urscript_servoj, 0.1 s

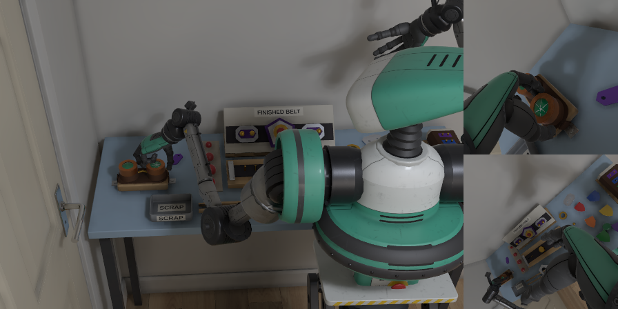R joints 72 22 -20 113 71 -115 135, 441 -44 465, 10 91 -40, 57 -38 -73, 96, tips 15 -12 123, 21 106 124, 4 106 125, -13 107 122, -28 104 102. L joints 20 25 17 92 -12 -93 50, 464 545 70, -1 1 -100, -27 -96 -1, 63, tips 14 -8 124, 23 -86 126, 7 -86 126, -9 -40 65, -21 -39 59. Torso joints 322. Base. Camera -868 374 1171, 78 -3 -63, -4 -100 0
servoj([1.2482, 0.3912, -0.3555, 1.9699, 1.2469, -2.0008, 2.3555]) # right
rq_move(0) # right
set_thumb([0.015, -0.012, 0.123]) # right
set_index([0.021, 0.106, 0.124]) # right
set_middle([0.004, 0.106, 0.125]) # right
set_ring([-0.013, 0.107, 0.122]) # right
set_little([-0.028, 0.104, 0.102]) # right
servoj([0.3450, 0.4314, 0.2962, 1.6038, -0.2144, -1.6193, 0.8787]) # left
rq_move(88) # left
set_thumb([0.014, -0.008, 0.124]) # left
set_index([0.023, -0.086, 0.126]) # left
set_middle([0.007, -0.086, 0.126]) # left
set_ring([-0.009, -0.040, 0.065]) # left
set_little([-0.021, -0.039, 0.059]) # left
set_torso([0.322])
set_base([0.000, 0.000, 0.0000])

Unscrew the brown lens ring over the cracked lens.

servoj([1.2484, 0.3910, -0.3566, 1.9696, 1.2457, -2.0006, 2.3557]) # right
servoj([0.1909, 0.5341, 0.3844, 1.6798, 0.1829, -1.4049, 0.4367]) # left
rq_move(89) # left
set_thumb([0.015, -0.008, 0.124]) # left
set_middle([0.006, -0.086, 0.126]) # left
set_ring([-0.009, -0.040, 0.066]) # left
set_little([-0.021, -0.039, 0.060]) # left
